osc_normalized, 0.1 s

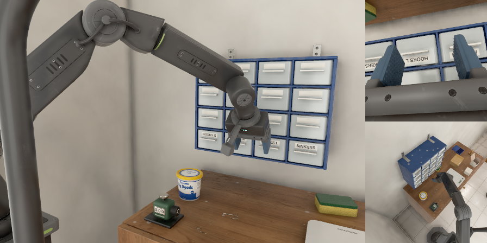R 510 -338 196, 61 0 -79, 0 100 0, 71. Camera -185 -529 379, 85 50 -17, 51 -86 0

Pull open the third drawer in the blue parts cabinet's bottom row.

[0.065, -0.051, -0.049, 0.003, -0.060, 0.002, -0.51]
